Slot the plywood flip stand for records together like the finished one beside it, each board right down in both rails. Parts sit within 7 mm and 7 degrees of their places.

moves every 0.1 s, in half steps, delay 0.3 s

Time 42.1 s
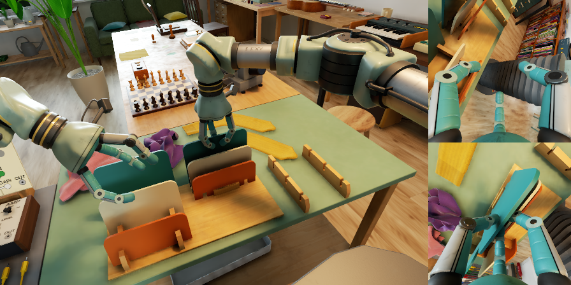C538 R491607386500600500533500406013t500493645i514511647m485511647e554545355 L454584335574567499567426499076t500546647i540477647m460477647e410555265

Rt500516491i496485495m506485496
Ri494483494m507483494
Ri493483493m508483493
hold
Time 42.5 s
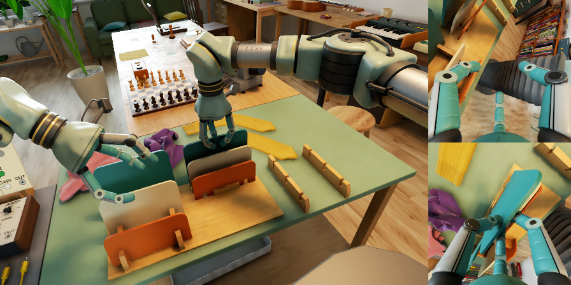C538 R491607386500600500533500406012t500495645i514512648m486512648e554545355 L454584335574567499567426499076t500546647i540477647m460477647e410555265

hold
R504490497
R504480497
R504462497
R504446497
R515438502499500502500
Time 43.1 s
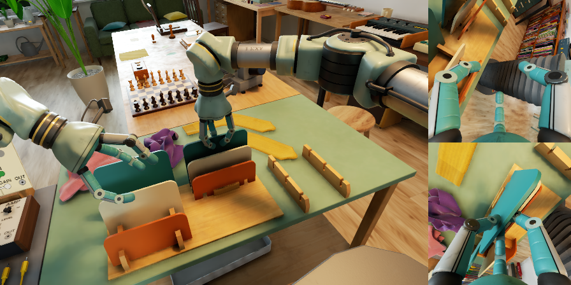C538 R491606386500600500533500406011t500494646i514510648m486511648e554545355 L454584335574567499567426499076t500546647i540477647m460477647e410555265

R533440511
R562456525496500500500
R588470539
R608482548493500496500
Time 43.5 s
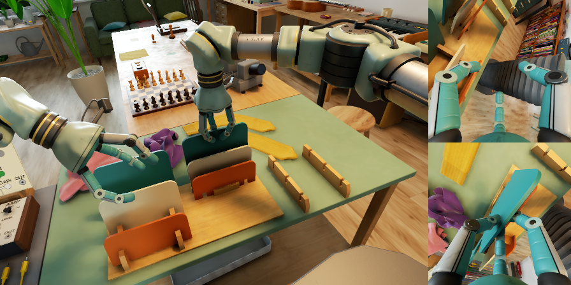C538 R492599387500600500533500406011t500494646i514510648m486510648e556539355 L454584335574567499567426499076t500546647i540477647m460477647e410555265

R619488554493500496500
R624492557492500498500
R627492556492500498500
R626492553492500498500
